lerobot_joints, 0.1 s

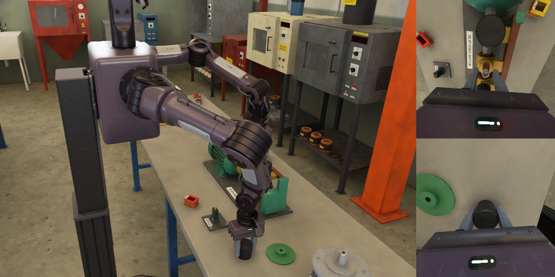R joints 75 57 -126 100 -42 -16 -141, 353 -304 25, 0 0 -100, -100 0 0, 47. L joints 95 1 -120 65 -65 17 66, 546 2 201, 0 0 -100, 100 0 0, 34. Torso joints 854. Base. Camera -99 -1091 850, 34 84 -42, 93 -36 1
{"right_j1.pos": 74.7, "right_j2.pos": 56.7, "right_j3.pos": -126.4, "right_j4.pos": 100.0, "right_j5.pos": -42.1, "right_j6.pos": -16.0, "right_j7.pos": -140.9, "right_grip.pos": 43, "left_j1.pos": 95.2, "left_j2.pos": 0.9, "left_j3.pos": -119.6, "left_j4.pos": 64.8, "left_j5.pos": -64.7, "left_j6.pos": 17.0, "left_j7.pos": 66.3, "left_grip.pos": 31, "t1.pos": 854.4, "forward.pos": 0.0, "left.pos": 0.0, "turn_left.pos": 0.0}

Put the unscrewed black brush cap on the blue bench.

{"right_j1.pos": 74.8, "right_j2.pos": 56.9, "right_j3.pos": -126.4, "right_j4.pos": 100.0, "right_j5.pos": -42.1, "right_j6.pos": -15.8, "right_j7.pos": -141.1, "right_grip.pos": 60, "left_j1.pos": 95.3, "left_j2.pos": 1.0, "left_j3.pos": -119.5, "left_j4.pos": 65.2, "left_j5.pos": -64.6, "left_j6.pos": 16.5, "left_j7.pos": 66.6, "left_grip.pos": 9, "t1.pos": 854.4, "forward.pos": 0.0, "left.pos": 0.0, "turn_left.pos": 0.0}
